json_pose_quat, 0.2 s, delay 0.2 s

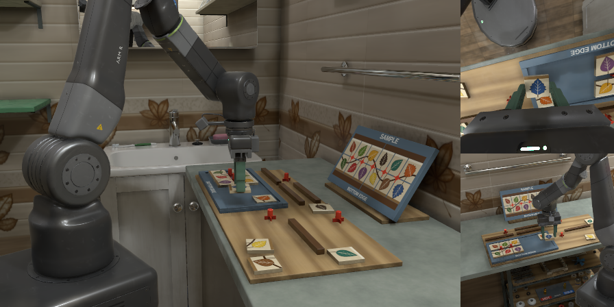R 455 -18 921, 0 -1 -100, 58 81 -1, 50. Base. Camera -188 -773 1215, 62 76 -22, 77 -63 -1
{"arm": {"position": [0.455, -0.018, 0.921], "rotation": [0.001, 0.306, 0.952, -0.003], "gripper": 0.050}, "base": [0.000, 0.000, 0.000]}

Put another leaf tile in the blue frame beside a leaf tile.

{"arm": {"position": [0.459, -0.007, 0.912], "rotation": [0.002, 0.236, 0.972, 0.000], "gripper": 0.049}}
